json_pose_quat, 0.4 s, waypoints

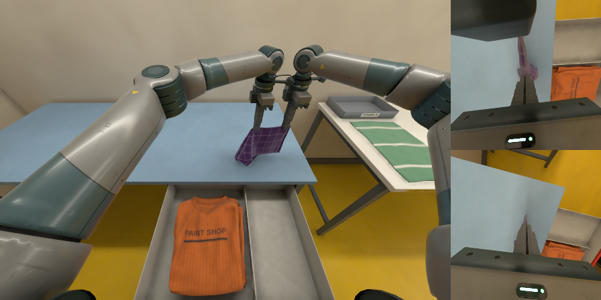R 681 -267 1028, 0 0 -100, -100 -8 0, 2. L 669 -138 1028, -1 1 -100, -100 -9 1, 2. Base. Head 0 45. Camera 138 -3 1422, 70 0 -71, 0 -100 0
{"right": {"position": [0.681, -0.267, 1.028], "rotation": [0.001, -0.736, 0.677, 0.001], "gripper": 0.002}, "left": {"position": [0.669, -0.138, 1.028], "rotation": [0.000, -0.738, 0.675, 0.004], "gripper": 0.002}, "base": [0.000, 0.000, 0.000], "head": [-0.001, 0.784]}

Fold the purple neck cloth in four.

{"right": {"position": [0.676, -0.280, 1.027], "rotation": [-0.002, -0.706, 0.708, -0.001], "gripper": 0.000}, "left": {"position": [0.676, -0.150, 1.028], "rotation": [0.000, -0.708, 0.706, -0.001], "gripper": 0.005}}
